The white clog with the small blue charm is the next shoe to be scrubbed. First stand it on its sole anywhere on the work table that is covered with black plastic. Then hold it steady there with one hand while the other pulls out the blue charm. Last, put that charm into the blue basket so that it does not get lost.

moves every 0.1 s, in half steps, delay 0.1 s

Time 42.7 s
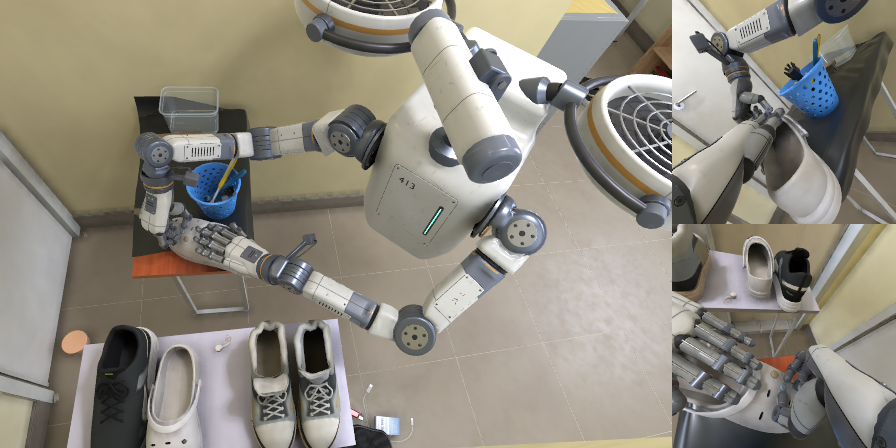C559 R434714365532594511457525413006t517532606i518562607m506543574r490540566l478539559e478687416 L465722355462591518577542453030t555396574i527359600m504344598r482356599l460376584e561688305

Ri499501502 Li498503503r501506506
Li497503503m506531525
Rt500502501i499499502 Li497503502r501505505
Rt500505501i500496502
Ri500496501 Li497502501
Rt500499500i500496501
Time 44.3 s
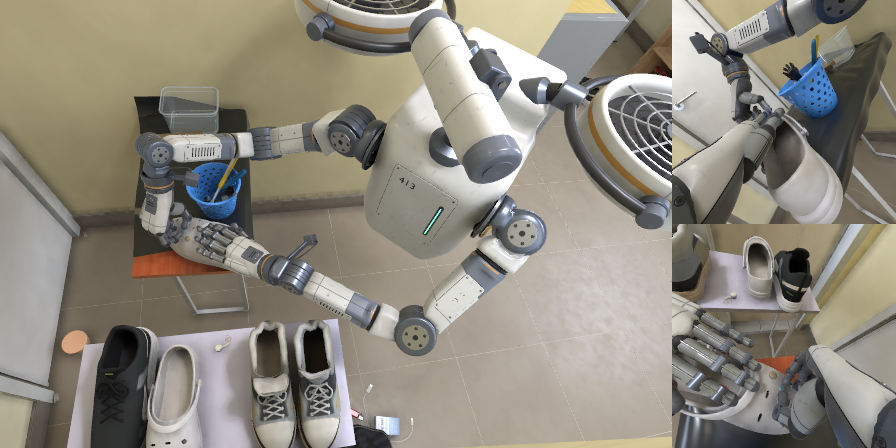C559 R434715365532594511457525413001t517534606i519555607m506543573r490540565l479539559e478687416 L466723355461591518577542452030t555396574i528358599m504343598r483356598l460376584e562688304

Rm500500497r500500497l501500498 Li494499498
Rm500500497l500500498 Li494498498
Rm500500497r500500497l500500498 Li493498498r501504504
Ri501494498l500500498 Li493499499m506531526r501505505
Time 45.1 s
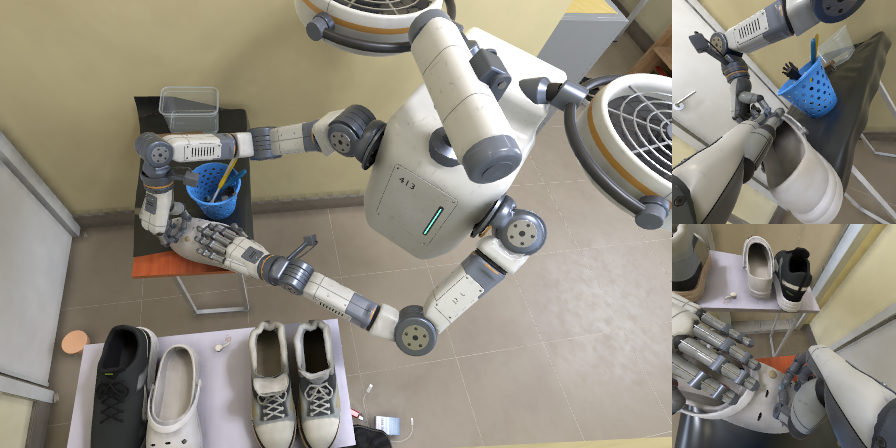C559 R434714365533594511457525413000t518534606i519555607m507544568r490540560l479539554e478687416 L466723355462591518577542452031t555396574i527357598m504343597r483355597l460376584e562688304

R500498500 Li493502501
R500498500t500501500 L506544491i494498496r500504505
R501502502 Li495497495m506532526
R501508502 Li495497495
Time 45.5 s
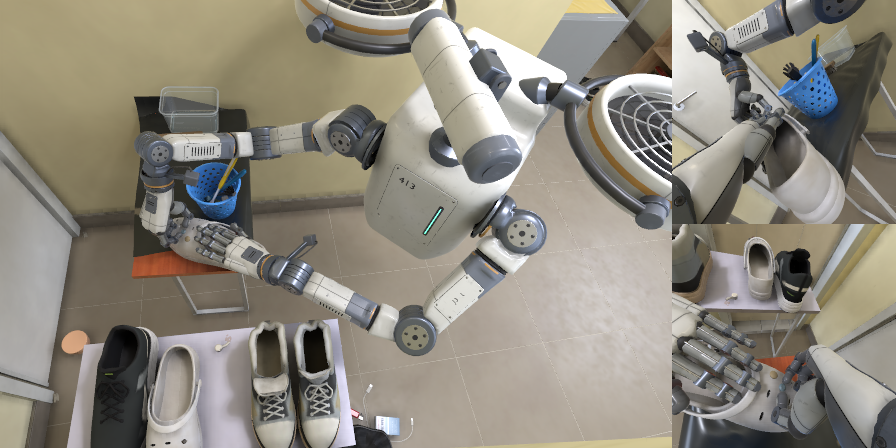C559 R434714365533594511457525413005t517531606i519558607m507544569r490540561l479539555e478687416 L465723355461590518577543452031t555396574i526358599m505343598r483356598l460376584e562688304

R501512502 Lr500505505
R501512502i500499500 Li496498495m505532526
R501510502 Li496498495
Li496498494r500503503
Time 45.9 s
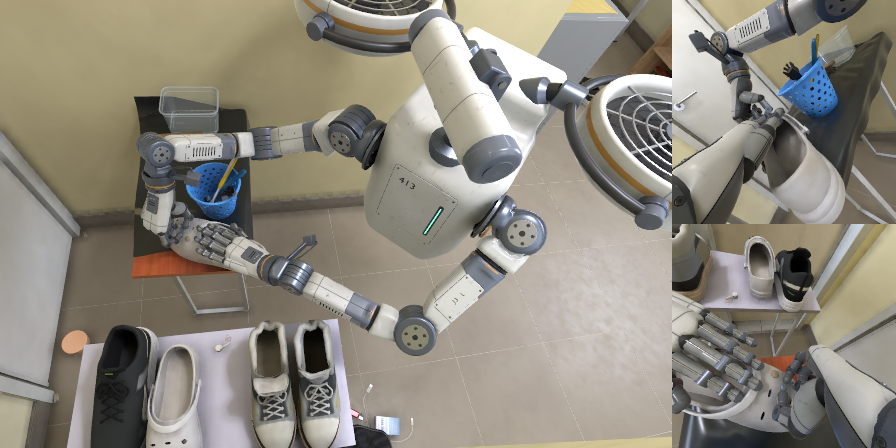C559 R435714365533594511457525413003t518533606i519558606m507544569r490540561l479539555e478687416 L465723355461590518577543452031t555396574i526357598m505343598r483356599l460376584e562688305

hold
Rt500499500i499499501 Li496499496r500503503
Li498499496m504532526
Li499499497
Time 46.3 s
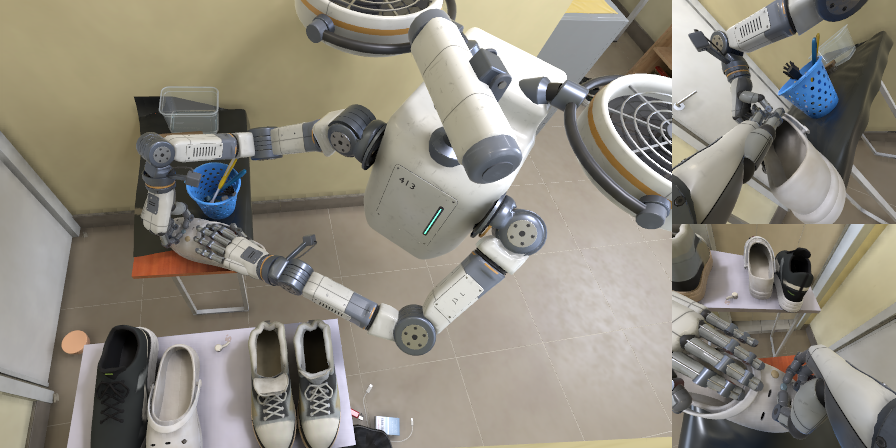C559 R435714365533594511457525413003t518533605i519558606m507544569r490540561l479539555e478687416 L465723354461590518577542453032t555396574i523356594m506343597r483356598l460376584e562688305

hold
Li503500503m501531526r499502502
Rt500500501i499502503m500500503r500500502l500500502 Li504501505
Rt500504501m500500505r500500505l500500504 Li504502505m500531526
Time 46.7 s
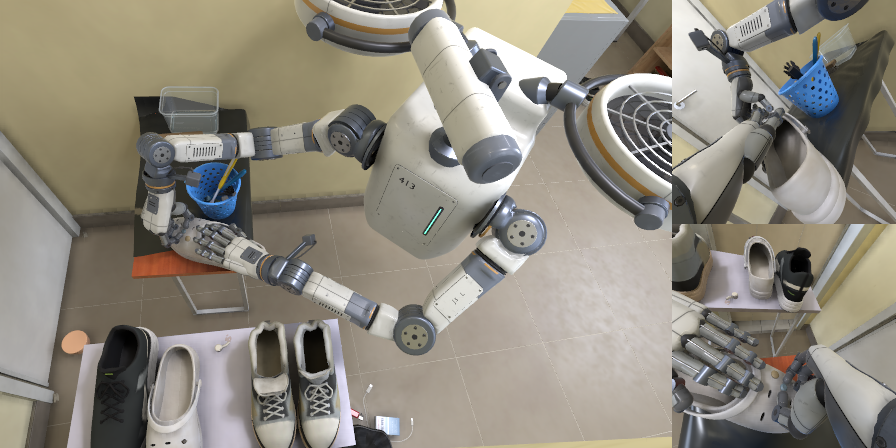C559 R435715365533594511457525413003t518532605i519558606m507544569r490540561l479539555e478688416 L465723354461591518578542453032t555396574i523355591m507343597r482356598l460376584e562688305

Ri499502502 Li503501503
Rt500504501 Li503501502m499531526r501501501
Rt500499500i500500501 Li504503503
R500510500t500502499i500497500m500500499r500500499l500500499 Li504504505m498531526
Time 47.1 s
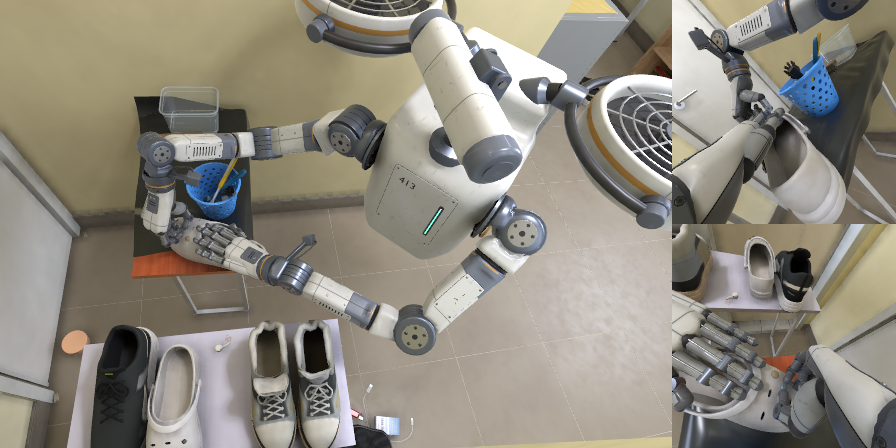C559 R435714365533594511457525413001t517535606i518559606m507543574r490540566l479539559e478687416 L465723354461591518578542453033t555396574i525354594m507343597r481356599l460376584e562688305

Rt501505497i501494498m500500497r500500497l500500497 Li504504505
Rt501507497i501494498l501500497
Rm500500497r500500497 Li504504504m497531526r502500501
Rm500500497r500500497l501501498 Lr502500500
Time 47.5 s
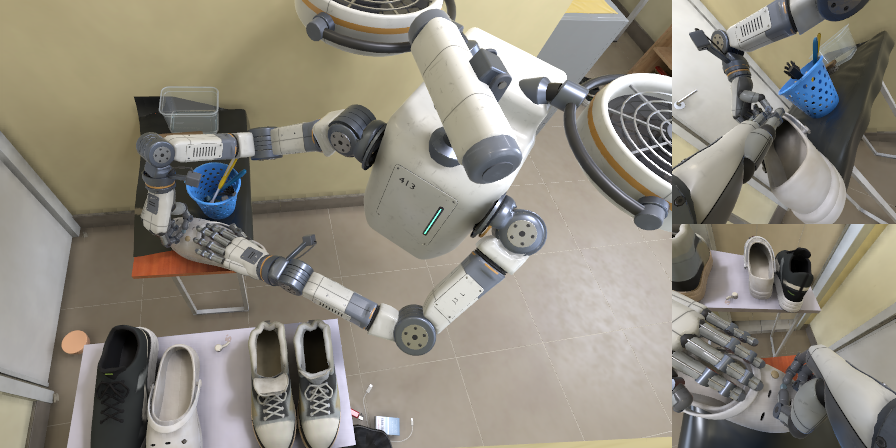C559 R435714365533594511457525413000t517535605i519557606m507544571r490540564l479539557e478687416 L465723354461590518577542453032t555396574i525355595m507343597r482356599l460376584e562688305

Rm500500497l500500498 Li505504505r502500500
Rt501506498m500500497r500500497l500500498 Li505505505m496531526r502500499
Rm500500497r500500497l500500498 Li505505506
Li505505505
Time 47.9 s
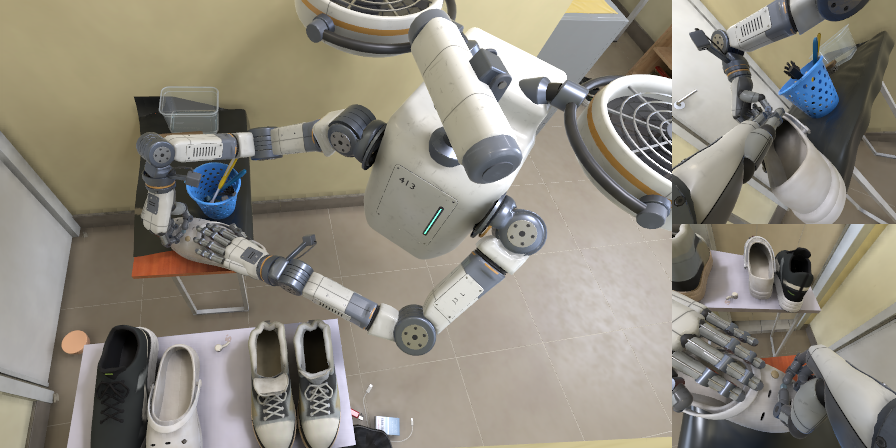C559 R435714365533594511457525413000t518536605i519557606m507544568r491540561l479540555e478687416 L465723354461590518577542453032t555396574i526355596m507343597r482356598l460376584e562688305

R501510502t501507497i501493498m500500497r499501498l500501498 Lm496532526r501501501
R501512502 Lm495532526r501501502
Rt501508497m500501498r500501498
Rm500501498r500501499l500501499 Lm495531526
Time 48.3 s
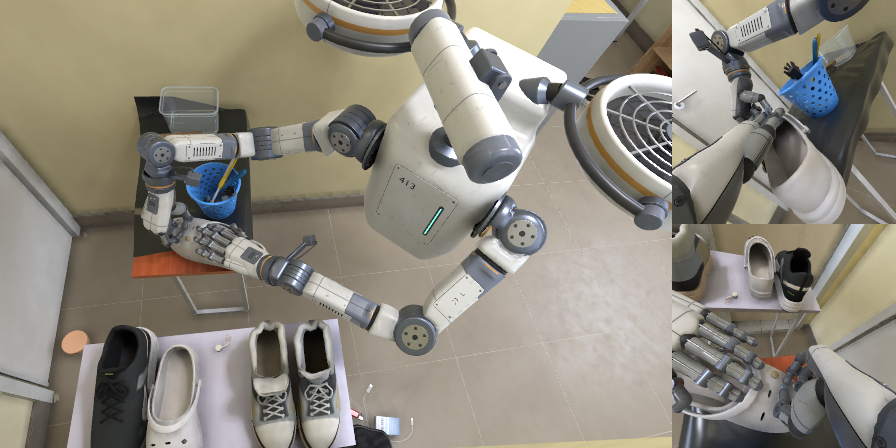C559 R435714365532594511457525413000t518536605i519557606m507544564r490541558l479541552e478688416 L465723354461590518577543453031t555396574i526357598m506343597r483356598l460376584e562688305

Lr501500500
Li505502502
Rr500501499 Lm495531526r501500500
R501510502 Lr500500501
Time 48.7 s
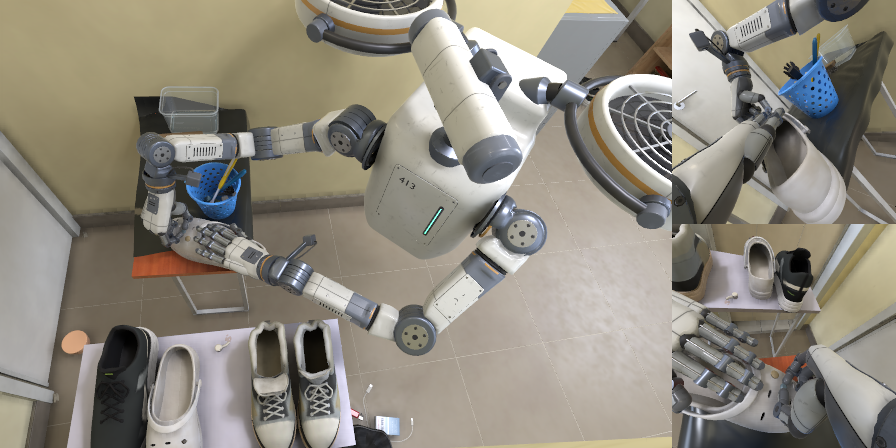C559 R435714365532594511457525413000t518536605i519557606m507545563r490541557l478542551e478688416 L465723354461590518577542453031t555396574i526357597m506343597r483355597l460376584e562688305

R501506502 Lm494532526
R498504501 Lr500501500
R497502500 Lr499500500
R497500500 Lr500499499
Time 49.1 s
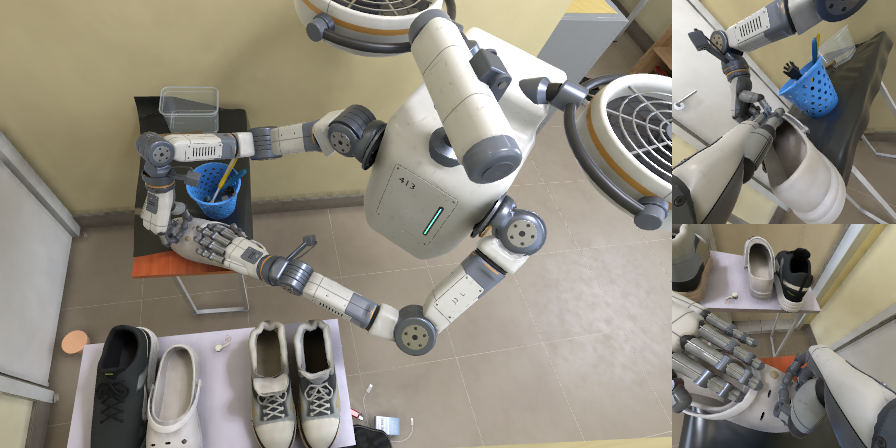C559 R435714365533594511457525413000t518536605i519557607m507545563r490542556l478542551e478687416 L465723354461590518577543453031t555396574i526357597m505343597r483355597l460376584e562688305

R497498500t501504499i501495498m500500501r499501500 Li506502502r500501501
Rt500501499i500497498m500500502r500500502l500499501 Lr500501500
Rm500499504r500500503l501499502 Lm494532526
Lr500501500
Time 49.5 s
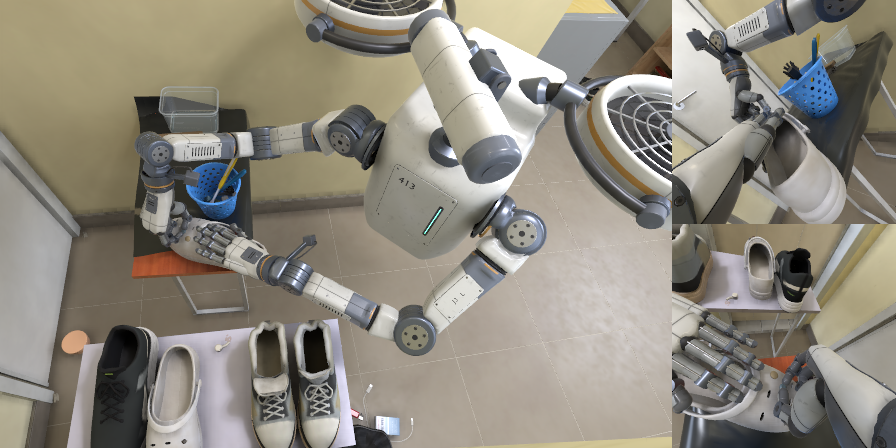C559 R435714365533594511457526413000t517536606i518557607m507545564r490542557l478541552e478687416 L465723354461590518577543453031t555396574i526357597m505343597r482355597l460376584e562688305

Ri501497498m500500503r500499502l501499502 Li506502501r500500501
Rm500500502r500499502l500500502
R496498501 Li507502501
R494496499l500500501 Li507503503
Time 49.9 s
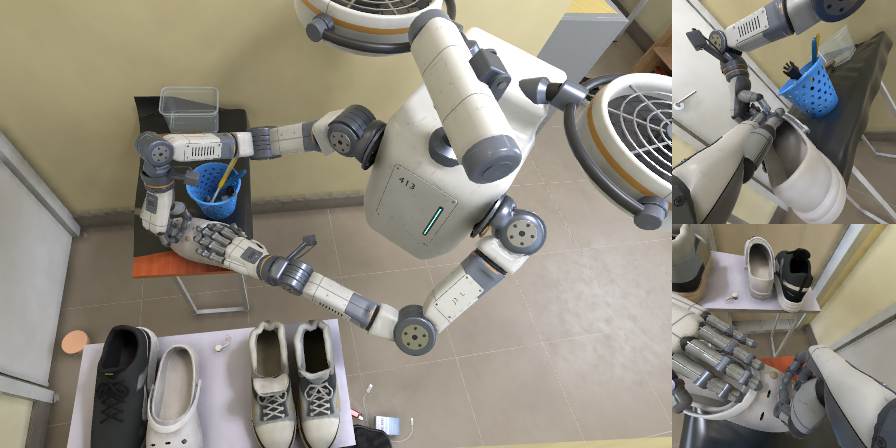C559 R434714365533594511457526413000t517536605i519557608m507544568r490541560l479540554e478687416 L465723354461590518577542453031t555396574i526357597m505343597r482355597l460376584e562688305

R494492499
R494490499t501503500i501495497 Lr500501501
R493490497r500500499l500500499 Lm494531526r500501500
Rt500503499i500495497m500500499 Lr500501500
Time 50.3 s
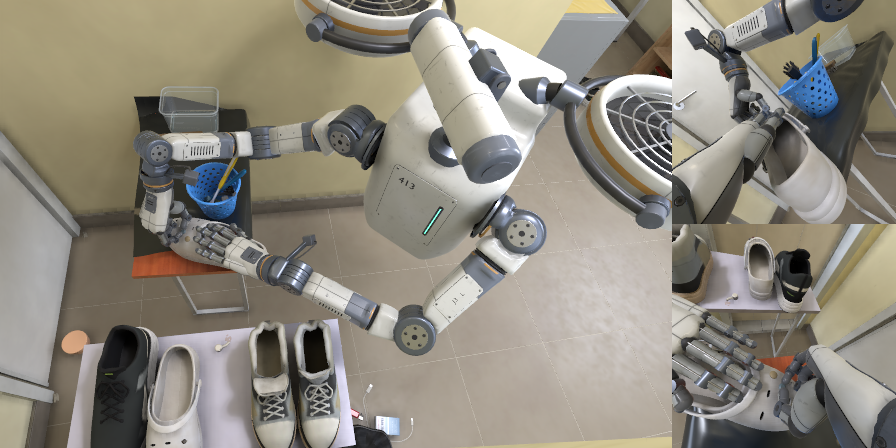C559 R434713365533594512458526413000t518537606i519558609m507544568r490541561l478540555e477687416 L465723355461590518577542453031t555396574i526357597m505343597r482355598l460376584e562688305

R494492499
Lm494532526
Rt501503499i502494496 Lr501500500
Ri501494496
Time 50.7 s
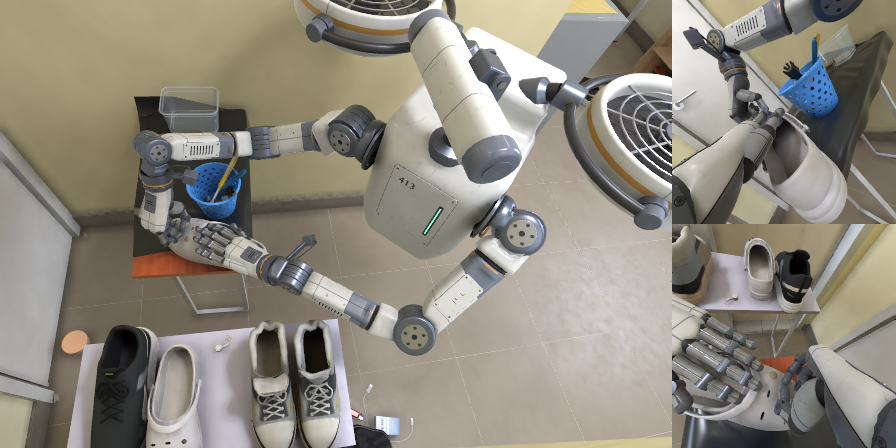C559 R434713365534593512458526413000t518539605i518558610m507544567r490541560l478540554e477686416 L465723355462591518577542453031t555396574i527357597m504343597r482355597l460376584e562688305

Rr500501499
Li507503503
Lm495531526r501500501
hold
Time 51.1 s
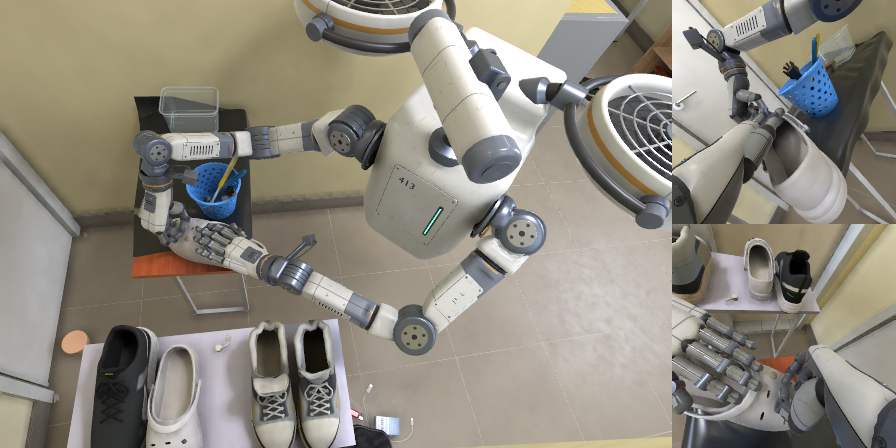C559 R434713365533594512458526413000t518541605i518558610m507544567r490542559l478540554e477686416 L465723355462591518577542453031t555396574i527357597m504343597r482355597l460376584e562688305

R496498501r500500501 Li507502503
R498502501m500500501l501500501 Lr500501501
R498504501t500499500i501495496r500499501
R498504501t499495501i500500497m500500502r500500502l500500502 Li506501501
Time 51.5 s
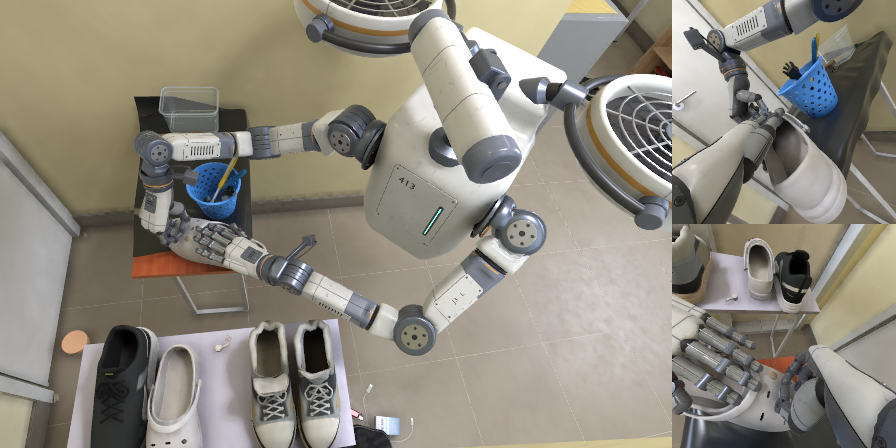C559 R434713365533594511457525413000t518541605i518557610m507544567r490542560l479540554e477687416 L465723355461591518577542452031t555396574i528357598m504343597r483355597l460376584e562688305

R500504503t499490502i499505498m500498504l500498503 Li505501501
Rt499489503i499507499m500498504r500500502 Lr500501501
Rt500490503i499507499m500499503r500500502l501499503 Lm496532526
Rt500496500i499503500m499502503 Li504502501
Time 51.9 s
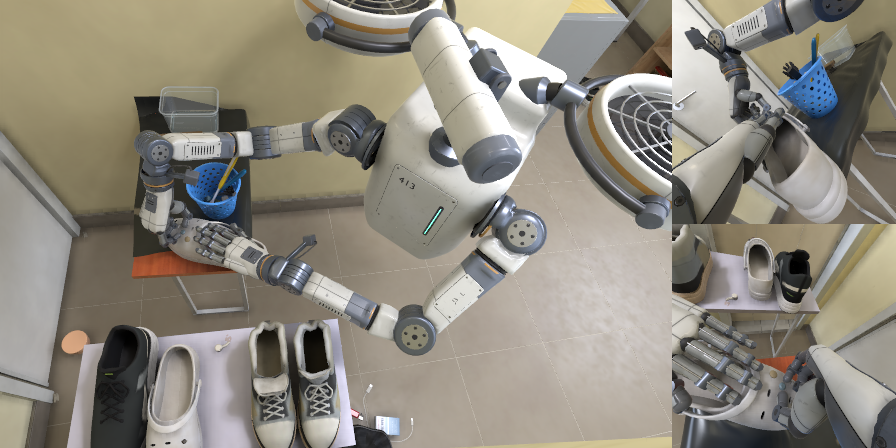C559 R434713365533594511457525413007t517531607i518563608m507542571r490542562l479538557e478687416 L465723355462591518577542452031t555396574i528357598m503343597r482355597l460376584e562688305

Ri500501500r499500502 Li504501500
Rt500501499l500501501 Li504500499m496531526
Li503501500m497531526
Rr500499501
Li503501501
hold
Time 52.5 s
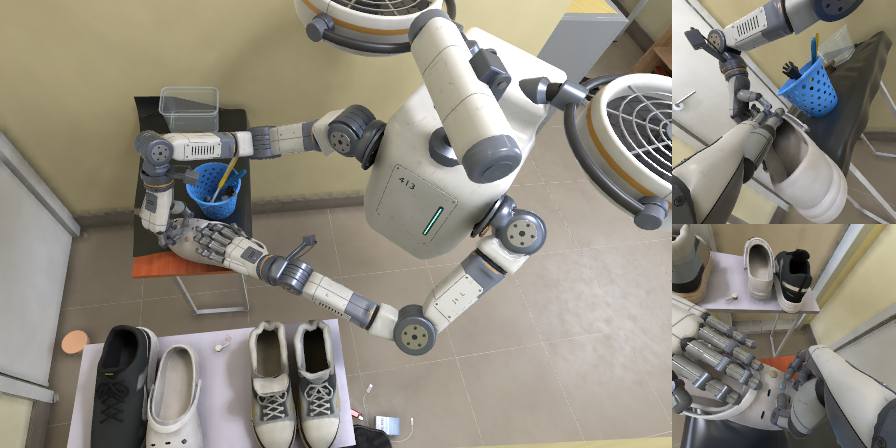C559 R434713365533594511457525413010t517529606i518565608m506544574r490541565l479539560e478687416 L465723355461591518577542452031t555396574i528357597m503343597r482355597l460376584e562688305

Rr500499501 Li502500501r501501502
Li502501502m498531526
Li502501501
Li502500500r501503503
Li501501501r501504504
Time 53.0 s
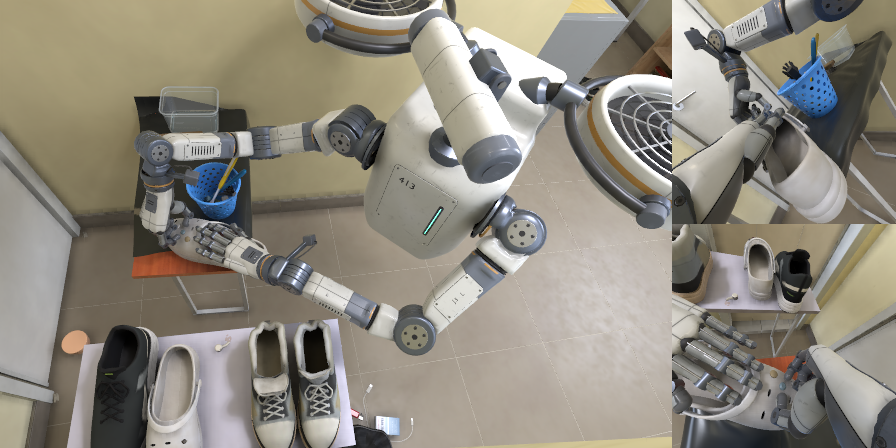C559 R434713365533594511457525413010t517530606i518565608m506544574r490540566l479539560e478687416 L465723355461591518577542452031t555396574i528357598m503343597r482354597l460376584e562688305

Li501501500r501503503
R497502500 Li501500499r501501501
Li501500500m499531526
R497504500 Li500501501
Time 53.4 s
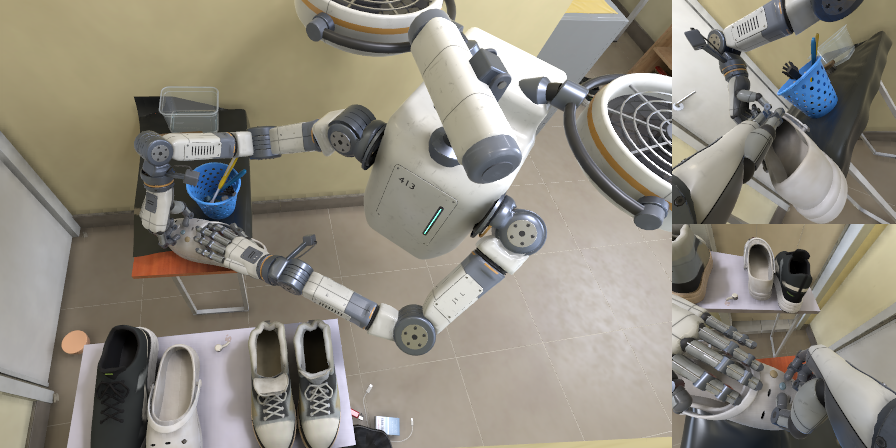C559 R434713365533594511457525413010t517530606i518565608m506544574r490540566l479539560e478687416 L465723355461591518577542452031t555396574i528357597m503343597r482355597l460376584e562688305

R497504500
Li500500501
Li500501502r501502502
Li500500501m500531526
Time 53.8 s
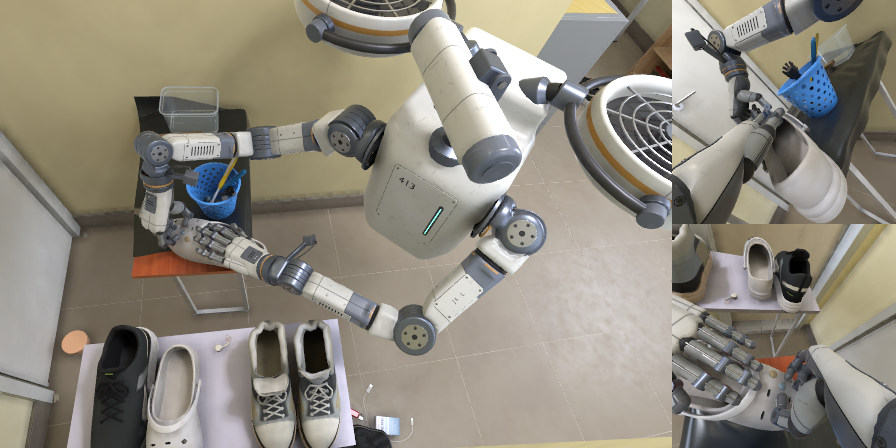C559 R434713365533594511457525413010t517530606i518565608m506544574r490540566l479539560e478687416 L465723355462591518577542452032t555396574i528357597m503342596r482355597l460376584e562688305

R499504498 Li499501501
R498508497
R499510498 Li499502502
R500512500 Li499500500
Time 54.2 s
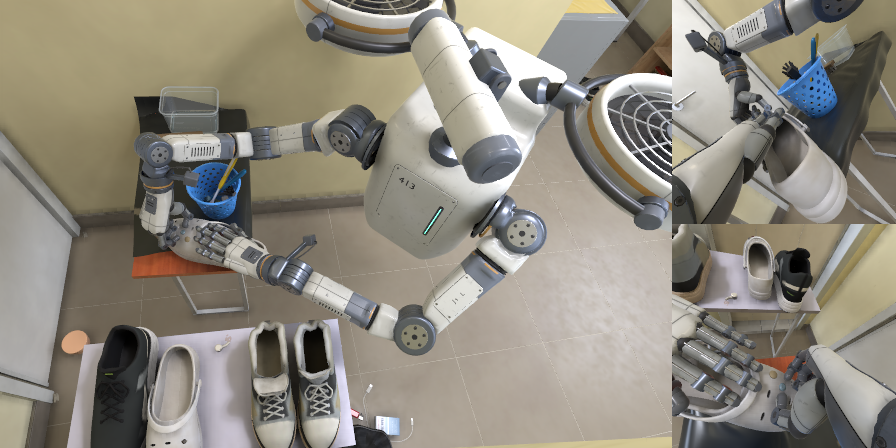C559 R434714365533594511457525413010t517530606i518565608m506544574r490540566l479539560e478687416 L465723355462591518577542452031t555396574i528357597m503343596r482355597l460376584e562688305

R501510502 Li499499499
R503512500i500499500 Lm501531526
Rt500500501 Li498499498
Li498500499m501533528
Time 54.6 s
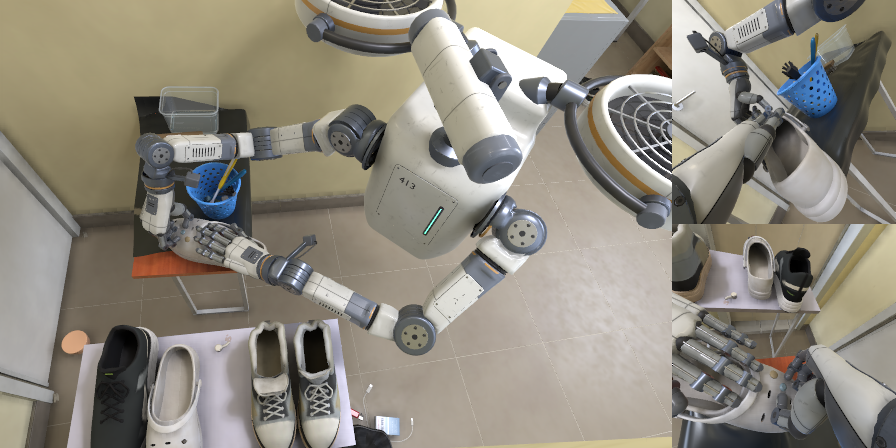C559 R434715365532594511457525413010t517530605i518565607m506544574r490540566l479539560e478687416 L465723355462591518577542452032t555396574i528357597m503342596r482355597l460376584e562688305

Rt500504501i500500501 Li498499498
Li498500499
Li498501500m501531527r502502503
Li498499499
Li498498498m502531527r502503503
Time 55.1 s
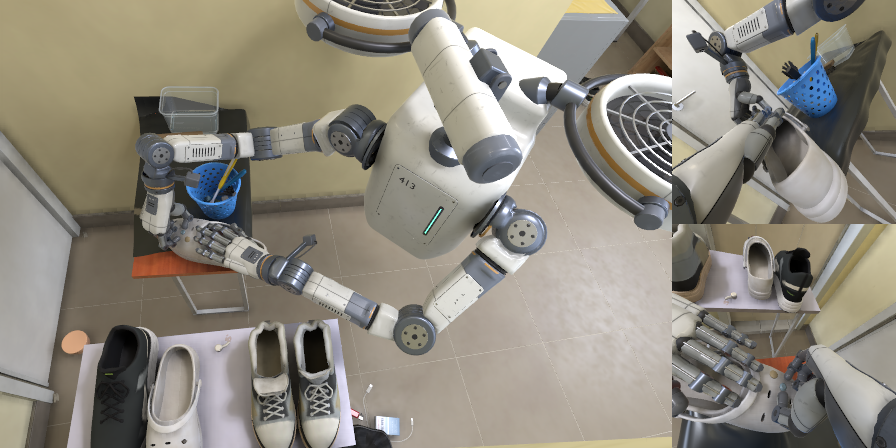C559 R434715365532594511457525413007t517532605i518565608m506544574r490540566l479539560e478687416 L465723355462591518577542452032t555396574i528357596m503342596r482355597l460376584e561688305

Rt501499501i500499500 Li497498498r501502502
Rt501500500i500496499m500500499r500500499l500500499 Li497499499r501503503
Rm500500498r500501498l500500498 Lm502531527
Rt500502500m500500497r500500497l500500497 Li497499500
Ri501496499m500500497r500500497
Rr500501498l501501498 Li496501502r501503504
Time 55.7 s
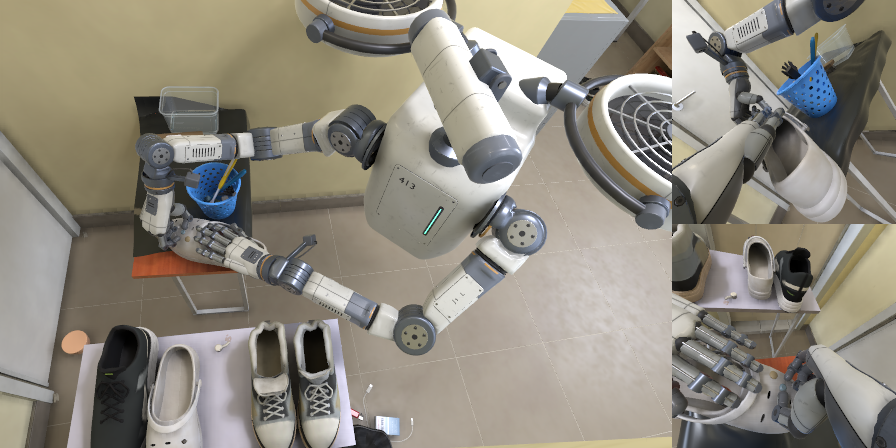C559 R434715365532594511457525413007t517532605i518564607m506544572r490540564l478539558e478687416 L465723355462591518577542452032t555396574i528356596m504342596r482355597l460376584e562688305

Li496501501
Li496500500r502504504
Lr502503503
Li496500500r502503503
R502510503 Lr501504504
R501506502 Lm503531527
Li495501500
R501506502 Lr502504505
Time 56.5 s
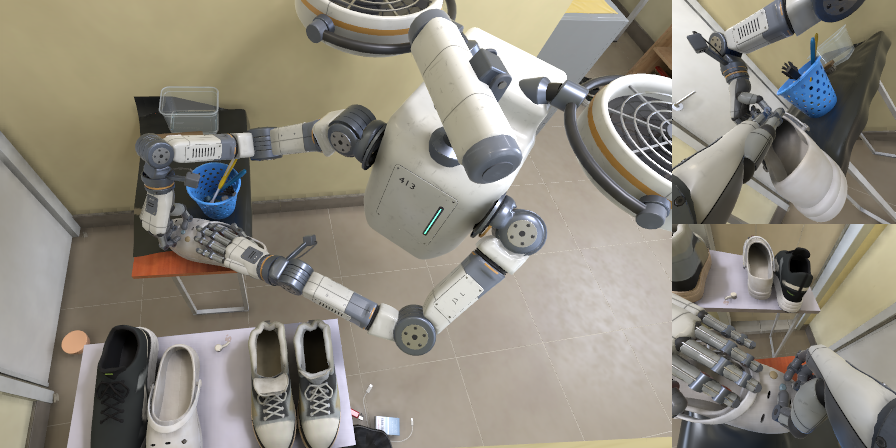C559 R434715365532594511457525413006t517533605i518564607m506544570r490541562l479540556e478687416 L465723355462591518577542452032t555396574i527356597m504342596r482355597l460376584e562688305

hold
Li495500500
Li495499500
hold
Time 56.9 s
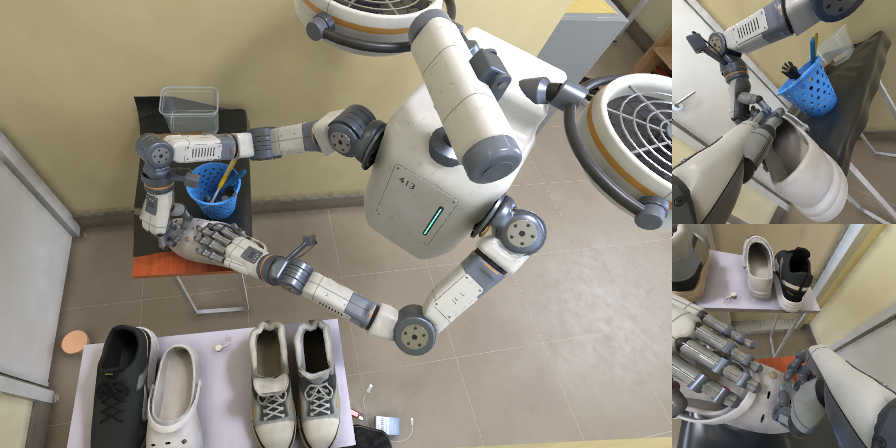C559 R434715365533594511457525413006t517533605i518564607m506544570r490541562l479540556e478687416 L465723355462591518577542452032t555396574i527357596m504342596r482355597l460376584e562688305

Li495501502
Li495501501
Li495500500
R501504502 Lm503531527
R498500501 Li495500500
R498498501t501501500m500500499r500500499 Li495499499r501504504
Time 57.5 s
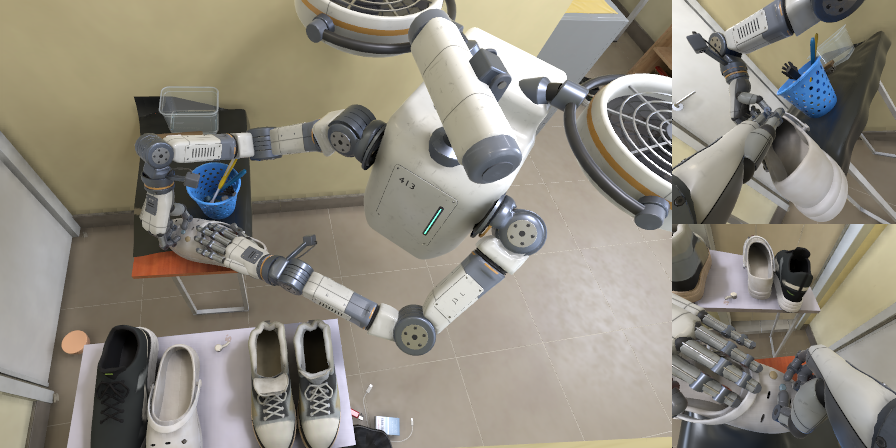C559 R434715365533594511457525413006t517533605i518564607m506544570r490541562l479540556e478687416 L465723355462591518577542452032t555396574i527357597m504342596r483355597l460376584e562688305

R497498500t501502499i500495498l500500499
R497498500t501503499m500500498r500500498
Rt500504499i500496499l500500499
Rt500497502i500502502m500500503r500500502l500500502 Li495500499r501504505
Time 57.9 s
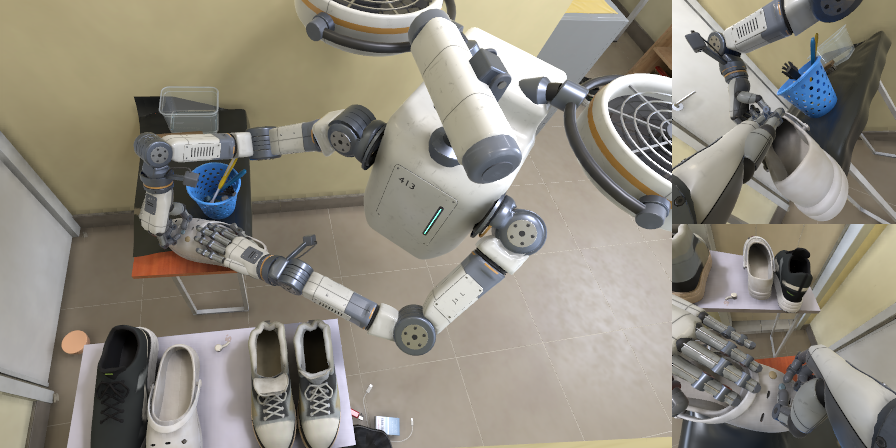C559 R434714365533594511457525413002t518535605i518560606m506543569r490541561l479540555e477687416 L465723355462591518577542452032t555396574i526356597m504342596r483355597l460376584e562688305

R500506500t499496502
R500510500
R501512502m500500502r500500502l500500502 Li496501500r501504504
R501512502m500500502r500500502
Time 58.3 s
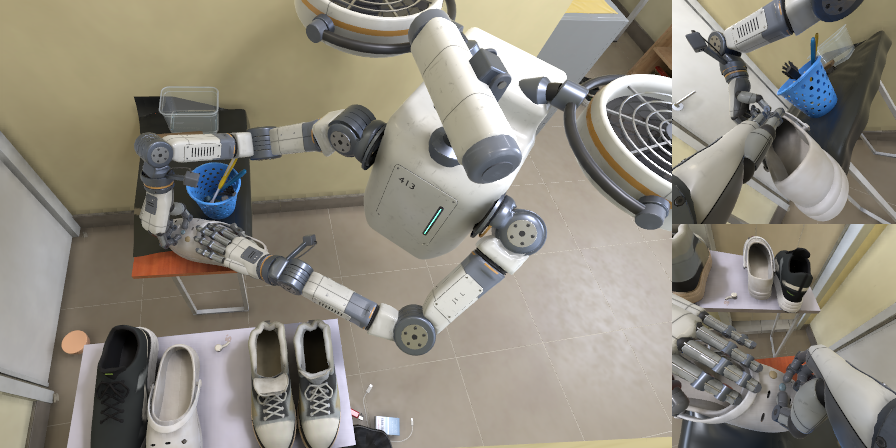C559 R434714365533594511457525413005t517532606i518561608m506543571r490541563l478540557e478687416 L465723355462591518577542452032t555396574i526356596m504342596r483355598l460376584e562688305

Rt500500501m500500502r500500502 Li497501501
Ri499501501m500500502l500499501
Rt500500501r500499501 Li498501501
Lr500504504
Rt500505501i500496501 Li498501502
hold
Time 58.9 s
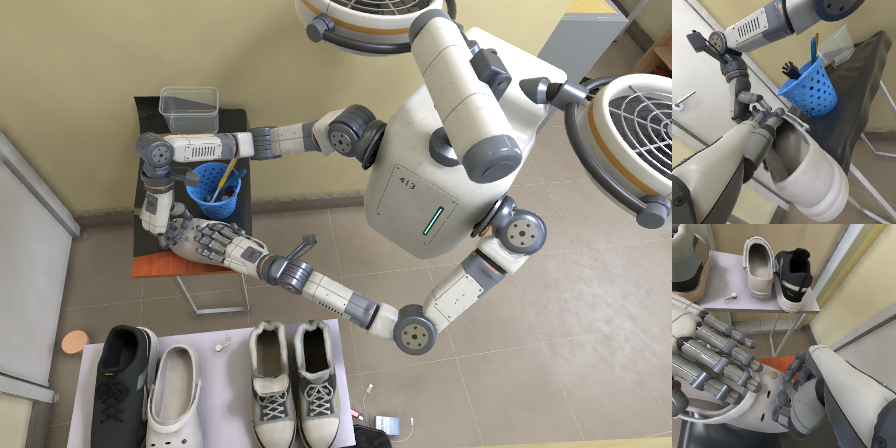C559 R434714365532594511457525413005t517532606i518561607m506543574r490540566l478539559e478687416 L465723355462591518577542452032t555396574i525357596m505342596r483355597l460376584e561688305

R503512500t500504500i500496500 Li499501502
Rt500498500i500495500 Li499501501
Lm502532527
Ri500495501
Li499500500
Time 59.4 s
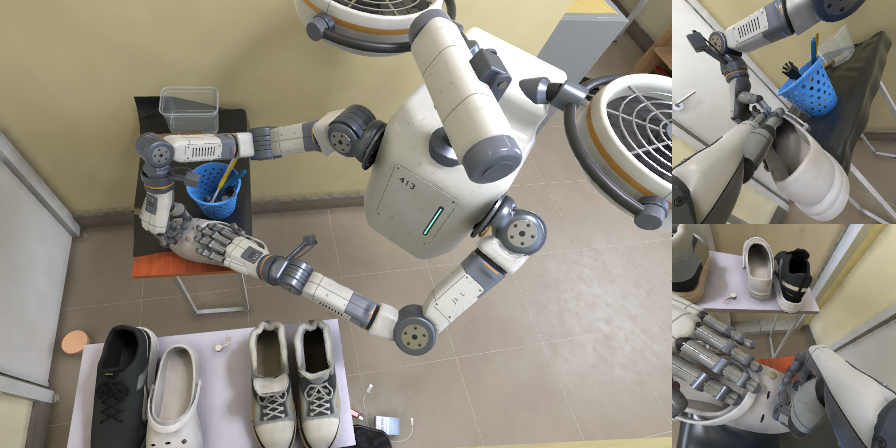C559 R434714365532594510457524413002t517533606i519557607m506543574r490540566l478539559e478687416 L465723355462591518577542452032t555396574i526357597m505342596r483356598l460376584e562688305

Ri500498500
Rt501504499i501498499m500501500l501500500 Li500500501
Rt501508497i501495497m500500497r500500497l501500498
R502512503502498499500t501510496i501492496 Lr500504505
Rm500500497r500500497l501500497 Li500503502
Rm500500497r500500497 Li500504503m501531527r499503504
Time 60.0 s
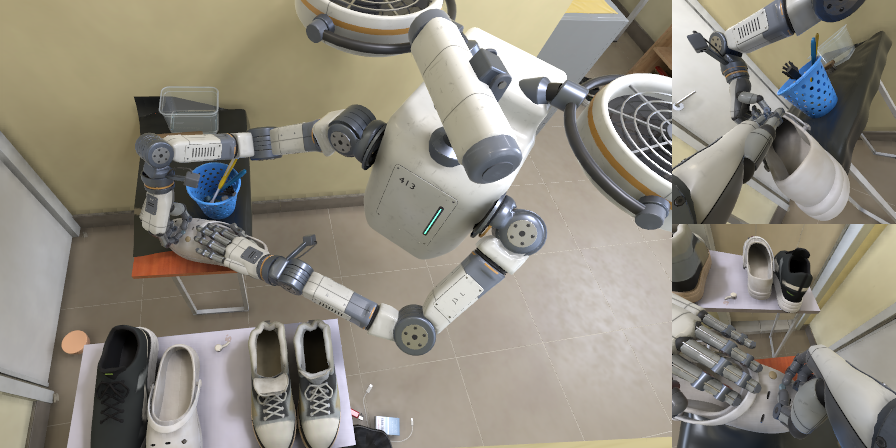C559 R434715365532594511457525413000t517535605i519555606m506543572r490540564l479539558e478687416 L465723355462591518577542452032t555396574i526356597m505342596r483355598l460376584e562688305

Rm500500497l501501498 Li500502501
Rm500500497r500500497l500500498 Li500501500m501532526r499503503
Li500501501
Rm500500497r500501497l500500498 Lm500532526
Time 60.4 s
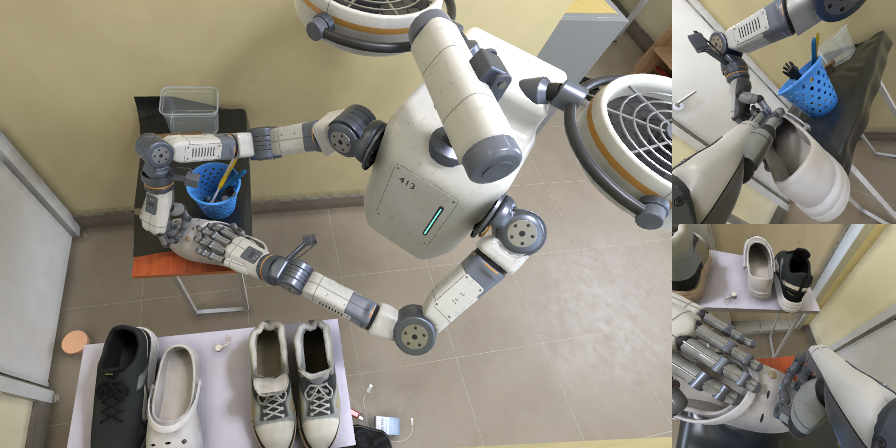C559 R434715365532594511457524413000t517535605i519555606m506543568r490540561l479540555e478687416 L465723355462591518577542452031t555396574i526357596m505343597r482356598l460376584e562688305

Lm500531526
Rm500500497r500501498l500501498
Rt501504499i501496499m500500499r500500499l500500499 Lr500502502
R503508500t500500499i500499500m500500502r500499501l500500501 Li500501502
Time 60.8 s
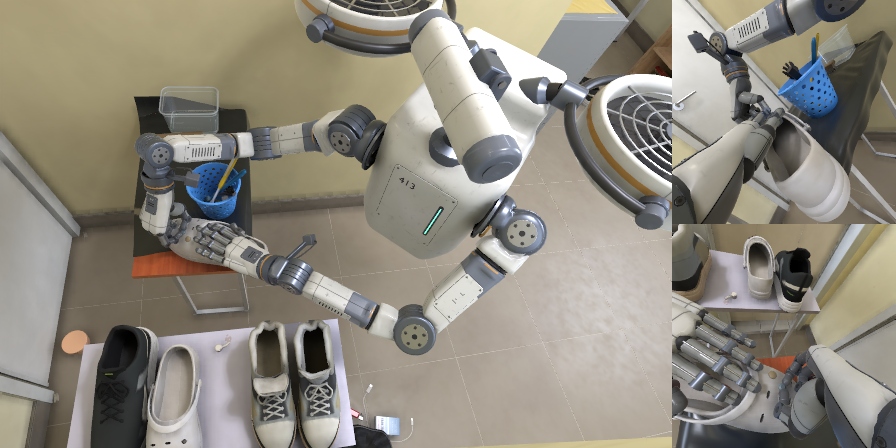C559 R434715365532594511457524413000t517535605i519555606m506543565r490541558l479540552e478687416 L465723355461591518577542452031t555396574i526357597m505343597r482356598l460376584e562688305

R503504500t500498500i500502500 Lr501502502
R502500499t500497500i500503500
R502500499i500502500 Li501500500m499531526
R500498500 Lr501501502
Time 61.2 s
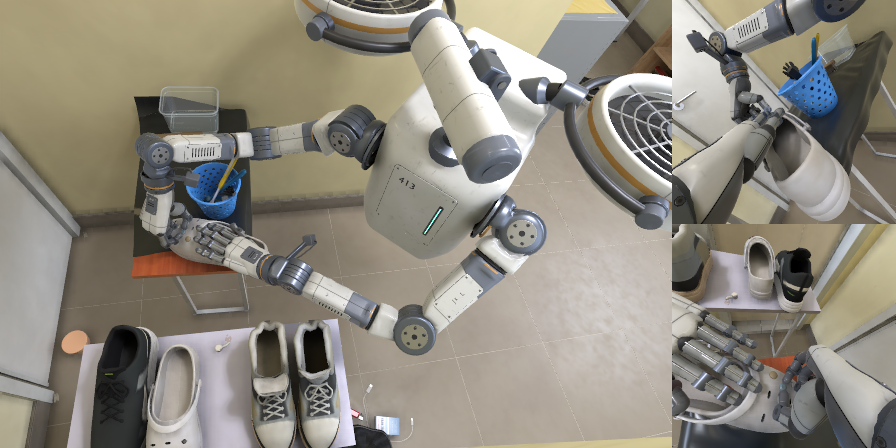C559 R434714365533594511458525413003t517533605i519558606m506543567r490540559l478540554e478687416 L465723355461591518577542452031t555396574i526357597m505343597r482356598l460376584e562688305

Rt500501500 Lr501501501
R498506501t500501500 Lm499533527
R500510500 Lr501503502
R500510500 Lr501501501
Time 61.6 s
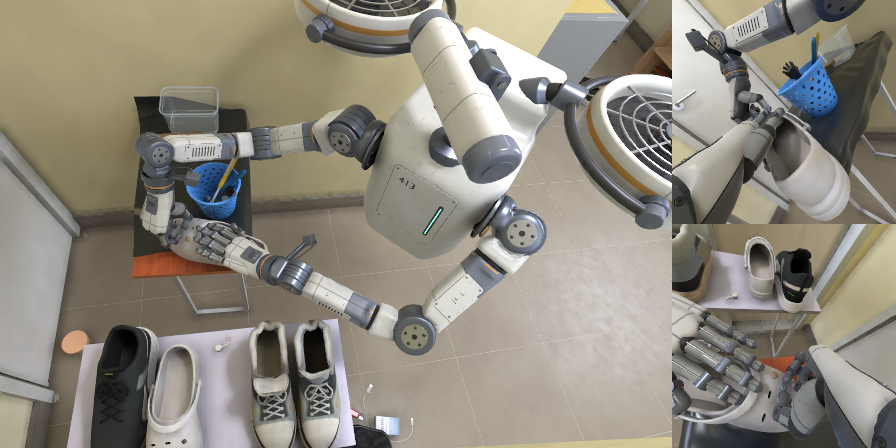C559 R435714365533594511458525413003t517533605i519559606m506543567r490540559l478540554e478687416 L465723355462591518577542452032t555396574i526357597m505343597r482356598l460376584e562688305

R500508500i499500500 Lr501501502
Lr501502502
R501508502 Lr501502502
hold
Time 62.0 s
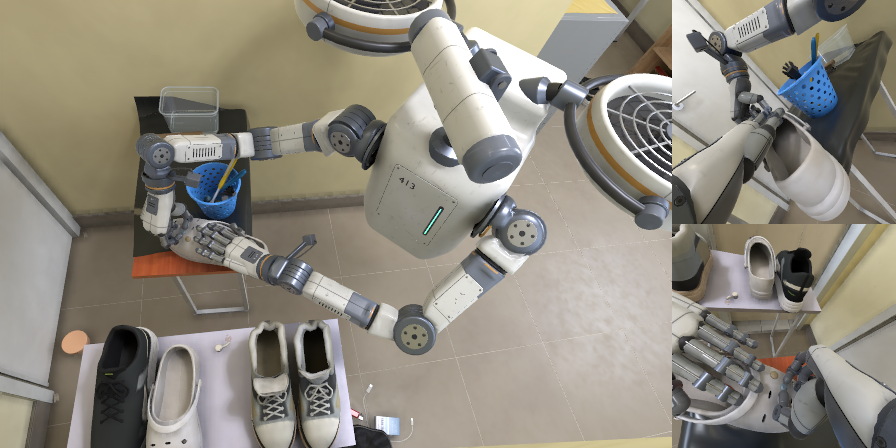C559 R435715365532594511458525413003t517533605i519558606m506543567r490540559l478540554e478687416 L465723355462591518577542452032t555396574i527357597m505343597r482356598l460376584e561688305

hold
R500508500t500503502i499503503m500500507r500501507l500499506
Lm498533527
R500510500t501504501
Rt501500500i500500501
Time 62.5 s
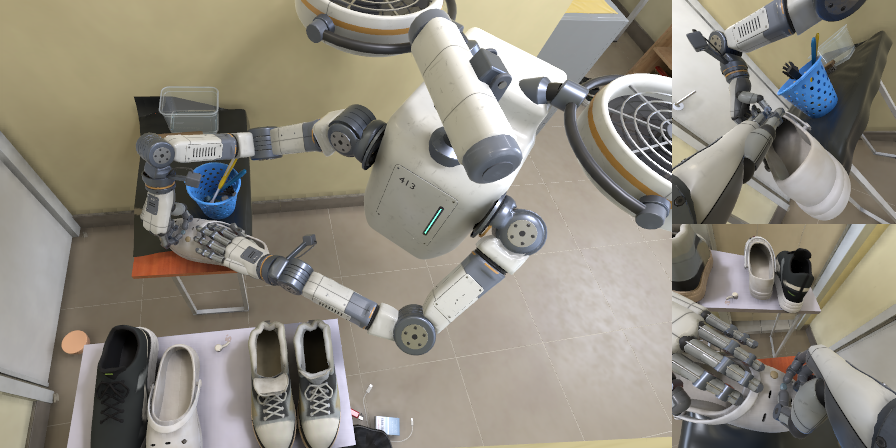C559 R435714365532594511458525413002t517535606i518559607m506543572r491540564l478539558e478687416 L465723355462591518577542452032t555396574i526357597m505343597r482356598l460376585e561688305

Rt501503498i501496499m500500499r500500499l501500499 Lr501501501
Rt501507496i501493497m500500497r500500497l501500497
Ri501493497 Li502500501
R503510500t501508497i501494498m500500497r499500497l501500497 Lr502501502
